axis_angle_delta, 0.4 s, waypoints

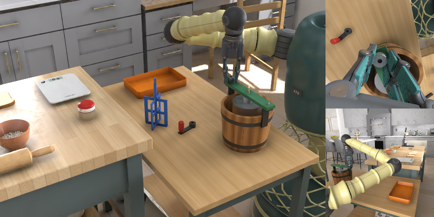R 540 -32 241, 0 0 -100, -78 62 0, 24. Camera 1530 1201 1010, -42 -76 -50, -87 50 -2

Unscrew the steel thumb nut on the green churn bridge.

position: 0.0 0.1 0.1; rotation: 0.02 0.01 1.00 28.0; gripper: 3.7
